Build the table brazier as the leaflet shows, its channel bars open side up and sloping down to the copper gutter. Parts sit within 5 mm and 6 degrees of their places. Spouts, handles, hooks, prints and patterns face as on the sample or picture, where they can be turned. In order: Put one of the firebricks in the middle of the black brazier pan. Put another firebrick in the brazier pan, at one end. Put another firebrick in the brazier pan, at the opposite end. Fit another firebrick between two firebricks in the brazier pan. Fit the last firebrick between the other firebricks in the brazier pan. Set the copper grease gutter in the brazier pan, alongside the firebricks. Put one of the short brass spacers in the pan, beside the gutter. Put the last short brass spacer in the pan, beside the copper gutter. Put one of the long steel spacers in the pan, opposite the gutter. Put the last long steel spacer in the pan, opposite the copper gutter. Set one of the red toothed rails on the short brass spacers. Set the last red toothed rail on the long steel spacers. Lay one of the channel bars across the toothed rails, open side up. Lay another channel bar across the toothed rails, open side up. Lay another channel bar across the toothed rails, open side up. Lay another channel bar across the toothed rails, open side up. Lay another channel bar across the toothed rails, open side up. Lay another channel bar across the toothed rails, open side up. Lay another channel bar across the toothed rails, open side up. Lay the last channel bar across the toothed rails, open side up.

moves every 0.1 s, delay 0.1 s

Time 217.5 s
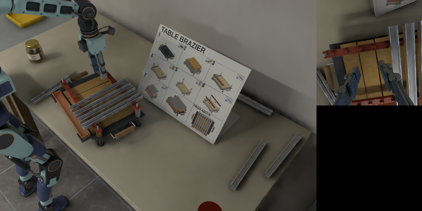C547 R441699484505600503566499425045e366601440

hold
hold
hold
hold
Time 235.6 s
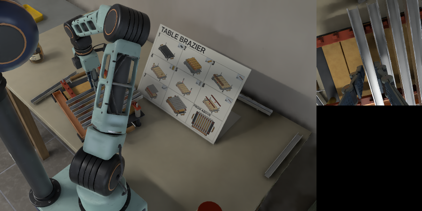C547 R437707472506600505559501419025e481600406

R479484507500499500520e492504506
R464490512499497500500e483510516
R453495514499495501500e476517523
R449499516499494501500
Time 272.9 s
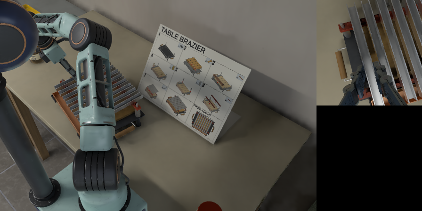C547 R414708488536593512555490417021e453621425

hold
hold
R500500500500500500510
R500500500500500500504
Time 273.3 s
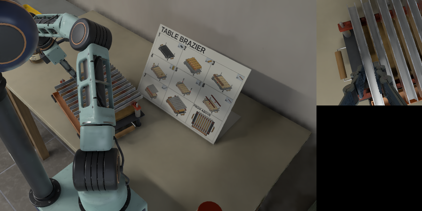C547 R414708488536593512555490417021e453621425

R500500501
hold
hold
hold
R500494499
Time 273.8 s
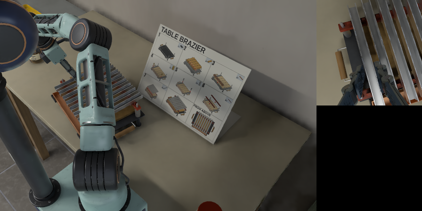C547 R414708488536593512555490417025e453621425

R500486499
R503476498499500501500e508491495
R507469495499500503540e516485492
R514464491497500508540
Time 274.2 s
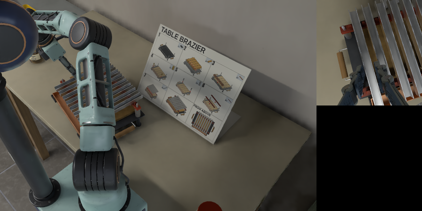C547 R414703488535593512555490417025e455619424

R518461487495500513540
R521460485494500516540
R521462484494500516528e543481479
R519465485494500514500e538487481
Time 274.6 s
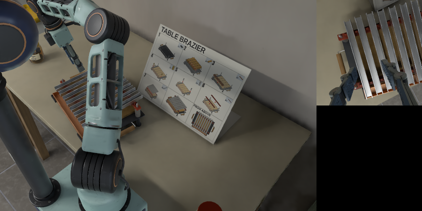C547 R421686482519598507557495418066e470608416

R517469487495501512500e530491484
R513477491496501508500e520493488
R509486494498500504500
R503493498
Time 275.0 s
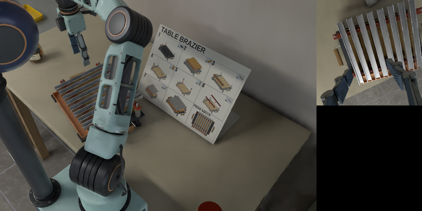C547 R429673477501600501556500417080e483603408

hold
hold
R500501500
hold
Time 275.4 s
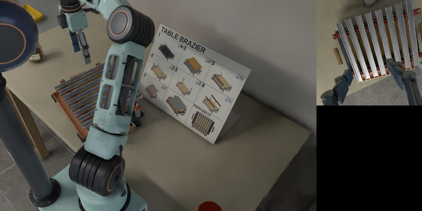C547 R429671476500600501557501418080e484602407

hold
hold
hold
hold
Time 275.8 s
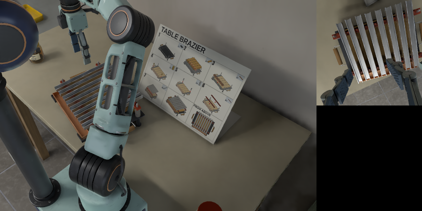C547 R429671476500600500557500418080e484602407

hold
hold
hold
hold
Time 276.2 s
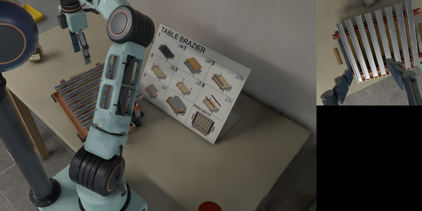C547 R429671476500600500557500418080e484602407

done
